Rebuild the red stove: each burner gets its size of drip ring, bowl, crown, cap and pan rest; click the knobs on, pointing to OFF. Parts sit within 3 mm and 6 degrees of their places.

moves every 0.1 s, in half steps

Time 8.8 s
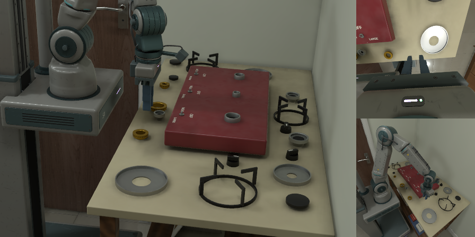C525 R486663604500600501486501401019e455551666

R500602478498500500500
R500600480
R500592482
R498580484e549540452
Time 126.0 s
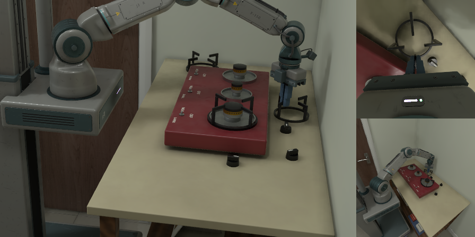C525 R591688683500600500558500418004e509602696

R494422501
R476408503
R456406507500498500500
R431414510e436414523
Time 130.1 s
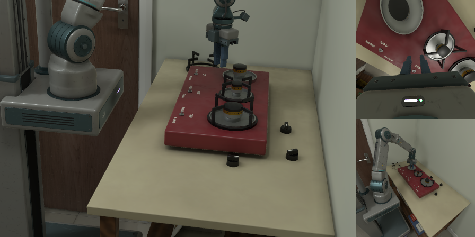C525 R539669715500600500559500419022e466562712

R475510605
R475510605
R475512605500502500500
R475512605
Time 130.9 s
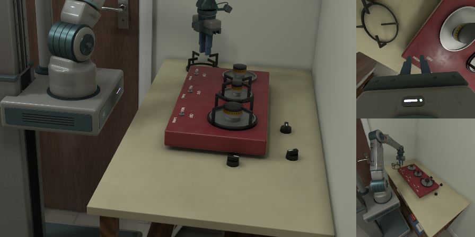C525 R528674759500600499557500418022e459569730

R477520603
R477522603502502500500
R479524597
R479528587
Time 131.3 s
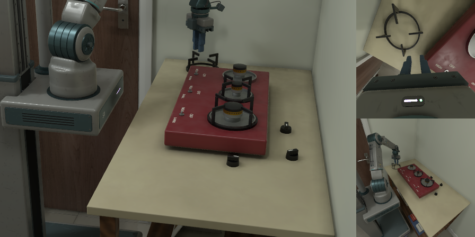C525 R523679780500600500556500417022e458577740

R485530564e494538539
R492532535
R497524512
R500512502
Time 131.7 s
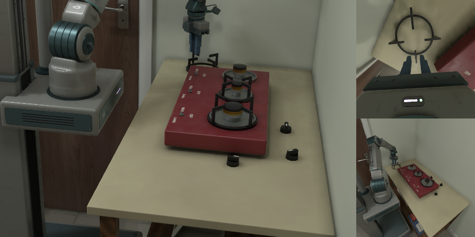C525 R521685789500600500556500417022e458583746

R500504500
hold
hold
hold
R500512500
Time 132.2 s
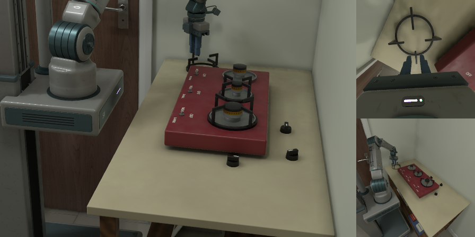C525 R521685789500600500556500417022e458583746

R500526500500498500500
R500536498
R500534498
R500522498
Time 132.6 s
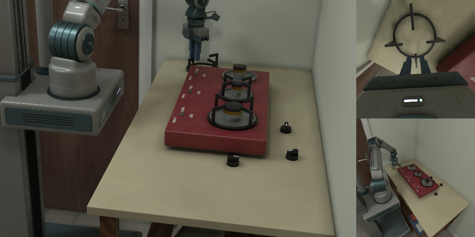C525 R521691789500600500557500418022e459586747

R500510500
R500502500
R500500500500500500478
hold
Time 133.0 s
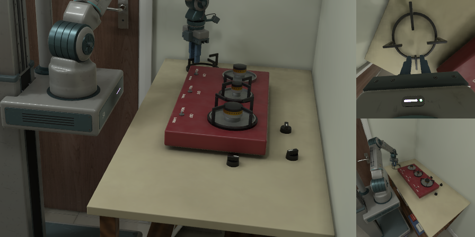C525 R521693789500600500557500418016e460587748

hold
hold
R498496498
R500484498
R502466496
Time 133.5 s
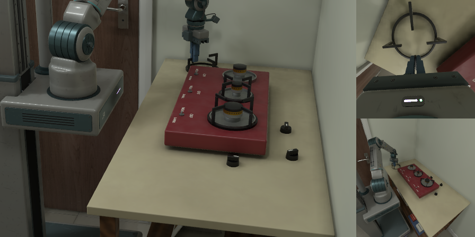C525 R521692789500600500557500418004e460586747

R508442485
R515426470
R524418447
R532420430500498500500
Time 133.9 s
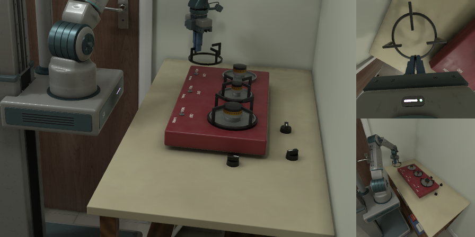C525 R524679783500600500557500418004e459578741

R539430417e503458453
R543440413
R544450409
R546456402500498498500
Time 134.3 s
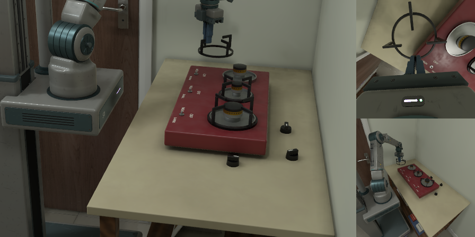C525 R532666766499600500558500419004e460571731

R549462400
R549468400
R549480398500500500500
R547490398500498500500e529498469
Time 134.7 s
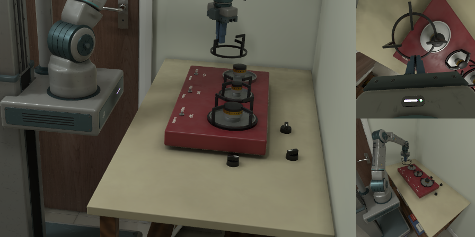C525 R543660745500600500559500419004e465567722

R542506409
R536524426
R523534453
R510536479
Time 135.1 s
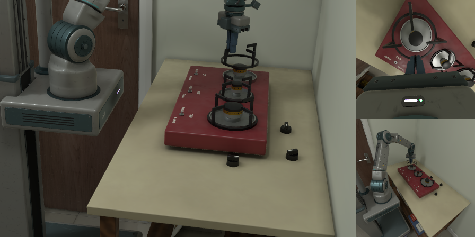C525 R550664729500600500559500420004e471568718

R500522498
R498508500
R500500500
hold
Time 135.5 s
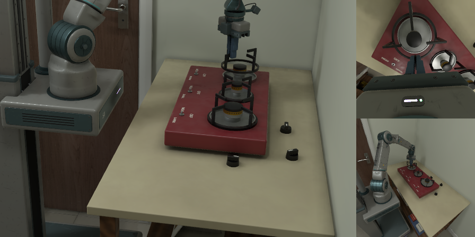C525 R551667729500600500560500420004e472569718

hold
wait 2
R500508500
R500520500
R500530500
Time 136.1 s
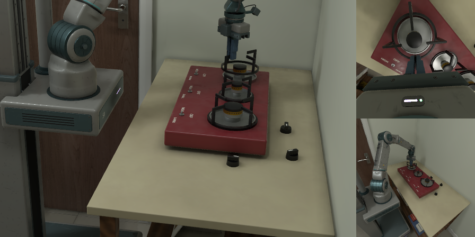C525 R551669729500600500560500420004e473570719

R502532500
R502528500
R500522500
R498518500
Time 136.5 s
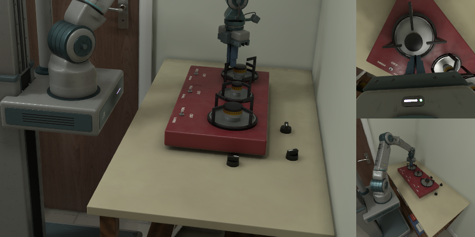C525 R551675729500600500559500420004e475572720

R498516500
hold
hold
hold
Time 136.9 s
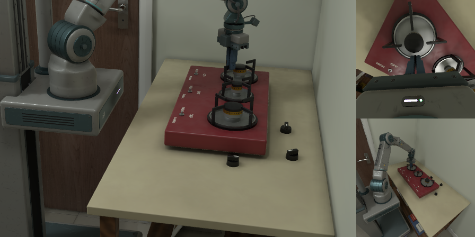C525 R551677729500600500560500420004e476573720

R502500500500500500514
hold
R500500498
hold
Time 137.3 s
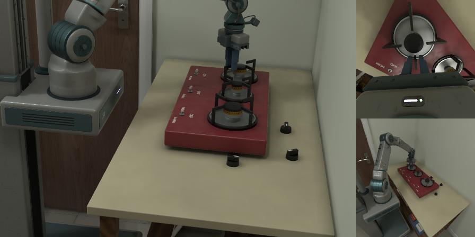C525 R551677729500600500560500420018e476573720

R500492498
R500478500
R507464489500506500533
R517454470500518500500e495492492
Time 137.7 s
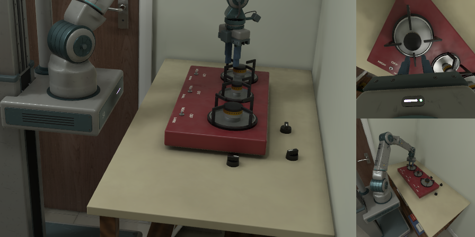C525 R552672728500600500557500418046e475572719

R532458444500528500500
R546468422500534500500
R554484407500536500500
R556498403500538500500
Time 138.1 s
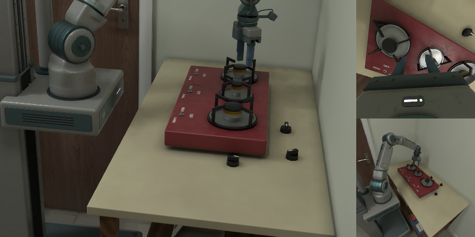C525 R561667712500600500536500407051e479573715

R556506403500538500500
R556512403500538500500
R556518405500538500500
R554524407500538500500e557548470
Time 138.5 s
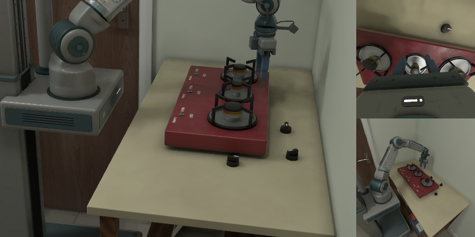C525 R573670692499600500509500400051e491580708

R554530409500538498500
R554538409500538498500
R551546412500538500500
R547556416500538500500
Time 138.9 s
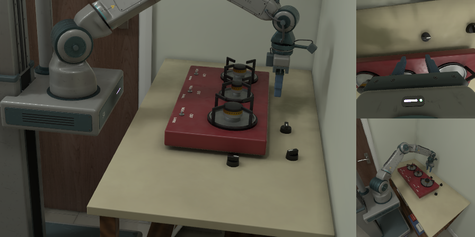C525 R584678674499600500482500402051e503592700

R541566431500536498500
R529572451500532498500
R517566470500524498500
R509552487500516498500
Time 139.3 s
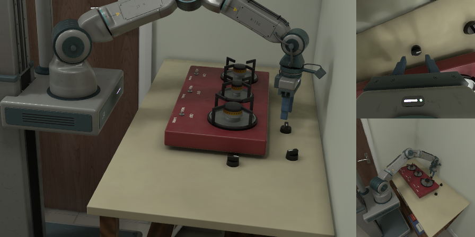C525 R590692665500600500462500407051e511604692

R504532496
R500516502500502500500
hold
hold
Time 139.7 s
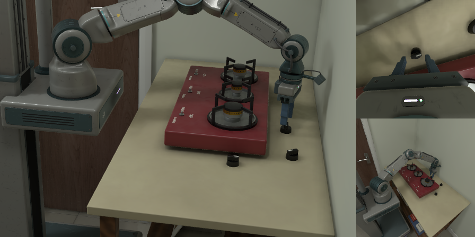C525 R590695665500600500460500408051e512607692

hold
hold
R502514498
R502528496e508522503
R502540496
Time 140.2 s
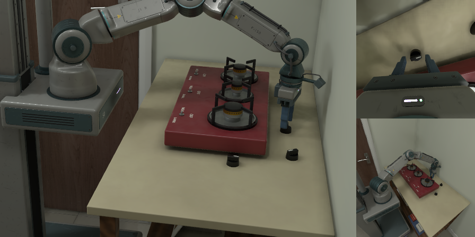C525 R590699665500600500460500408051e513609692

R502538500
R500524500
R500510498
hold
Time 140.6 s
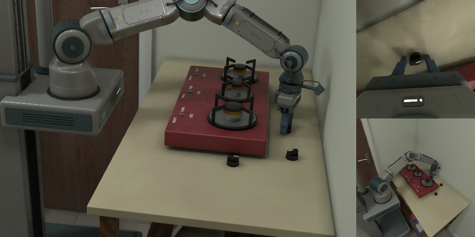C525 R590703665500600500460500408051e514612692

hold
R500500500500500500460
R500500500500500500460
R500500500500500500461
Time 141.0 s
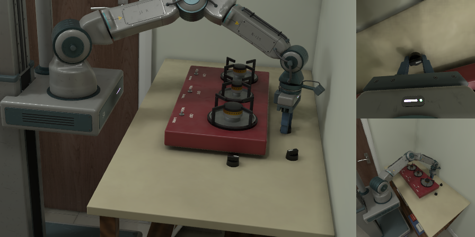C525 R590703665500600500460500408033e514612692

hold
R500498500
R500486500500496500500
R498470500500492500500
R496450502500484500500
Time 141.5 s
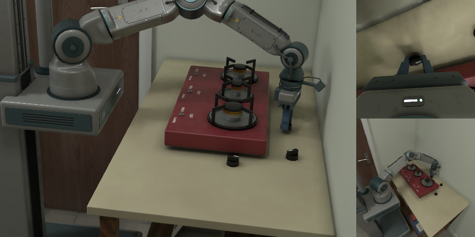C525 R590699664500600500464500407033e513610692

R491436505500474500500
R483422510500466500500
R473416513500462500500
R462418518500460502500
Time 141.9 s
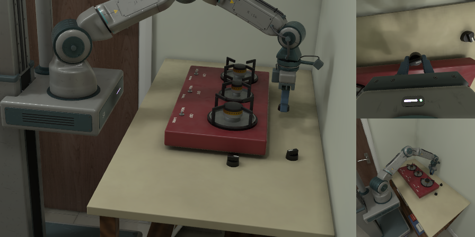C525 R586683667501600500487500401033e508599693

R450426524500460502500
R441436529500462500500e445426528
R433444534500462500500
R428454536498460502500
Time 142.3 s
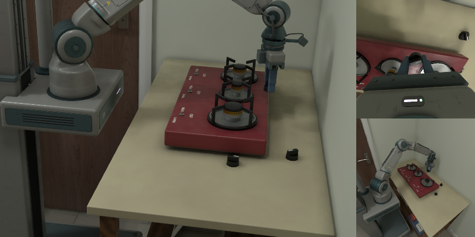C525 R574671673501600500516500401033e497583698

R424462539498460502500
R422472539500460502500
R420478541500460500500
R418486539500460500500
